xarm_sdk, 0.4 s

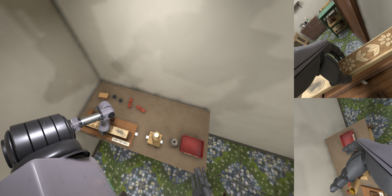R 356 -171 1130, 60 79 -8, 33 -34 -88, 96, tips 15 -12 123, 26 105 124, 5 106 125, -16 106 122, -40 102 103. L 75 400 886, 1 -1 -100, 85 53 1, 52, tips 15 -12 124, 23 -79 125, 5 -79 125, -12 -43 56, -28 -40 51. Base. Head 50 63. Camera 201 48 1780, 29 35 -89, 77 -64 0
right.set_servo_cartesian([355.8, -170.9, 1129.9, -95.5, -27.8, -34.5])
right.set_gripper_position(850)
right.move_thumb(15.0, -12.1, 123.1)
right.move_index(25.9, 105.4, 124.4)
right.move_middle(5.0, 106.3, 125.3)
right.move_ring(-16.1, 106.2, 121.7)
right.move_little(-39.7, 102.0, 103.2)
left.set_servo_cartesian([75.5, 400.5, 885.7, 179.6, 0.6, 122.2])
left.set_gripper_position(458)
left.move_thumb(15.2, -12.0, 124.4)
left.move_index(23.4, -78.8, 125.4)
left.move_middle(5.0, -78.7, 125.1)
left.move_ring(-11.8, -42.9, 56.0)
left.move_little(-27.8, -40.2, 50.5)
base.move(0.0, 0.0, 0.0)
head.move(50.0, 63.0)

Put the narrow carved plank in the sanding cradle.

right.set_servo_cartesian([356.1, -170.8, 1130.0, -95.5, -27.8, -34.5])
right.move_thumb(15.0, -12.0, 123.1)
left.set_servo_cartesian([75.6, 401.1, 849.1, 179.5, 0.1, 121.9])
left.set_gripper_position(326)
left.move_thumb(18.1, -49.0, 114.5)
left.move_index(21.4, -59.4, 121.5)
left.move_middle(5.0, -59.4, 119.4)
left.move_ring(-11.7, -43.0, 56.1)
left.move_little(-27.6, -40.3, 50.5)
base.move(-0.1, 0.0, 0.0)
